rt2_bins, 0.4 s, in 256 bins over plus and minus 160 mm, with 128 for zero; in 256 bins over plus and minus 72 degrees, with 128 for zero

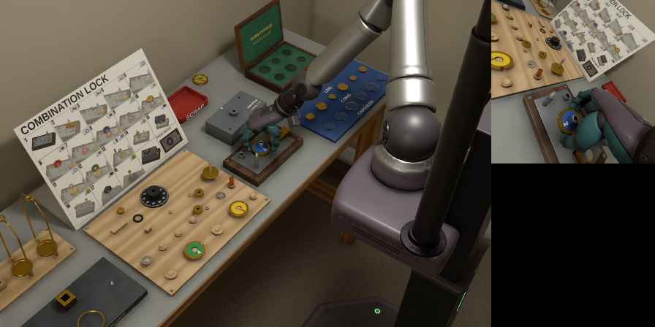R 485 -71 39, -1 2 -100, 86 52 0, 54, tips 15 12 124, 24 81 125, 6 81 125, -10 43 56, -22 42 51. Base. Camera -231 985 1272, 41 -57 -71, -81 -59 0

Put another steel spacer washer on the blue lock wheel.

0 128 128 132 128 128 128 108 127 129 128 128 129 128 128 129 128 128 126 134 128 127 132 128 128 128
